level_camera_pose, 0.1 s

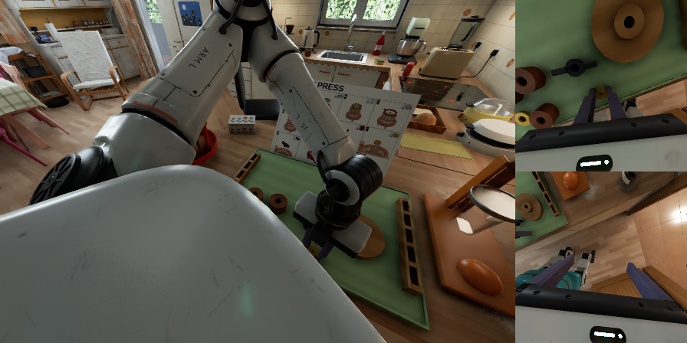R 369 124 -181, 0 100 0, 53 0 -85, 128. L 136 448 178, 0 100 0, 74 0 -67, 27. Base. Head 58 44. Camera 471, 0 69 72, 100 0 0
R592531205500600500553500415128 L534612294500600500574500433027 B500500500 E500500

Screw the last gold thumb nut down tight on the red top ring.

L534608295500600500576500435015 E499500
